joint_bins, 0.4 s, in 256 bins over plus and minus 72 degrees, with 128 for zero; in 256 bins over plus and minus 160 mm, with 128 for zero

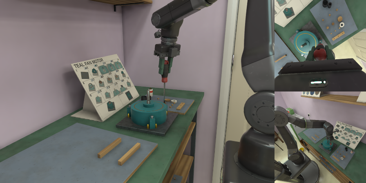R joints 24 19 91 -2 60 9, 446 -253 225, 15 -11 -98, -54 -84 1, 33. Torso joints 454. Base. Camera 187 648 403, 39 -88 -28, -92 -40 -3

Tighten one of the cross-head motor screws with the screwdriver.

132 129 125 137 131 82 53 128 128 128 128
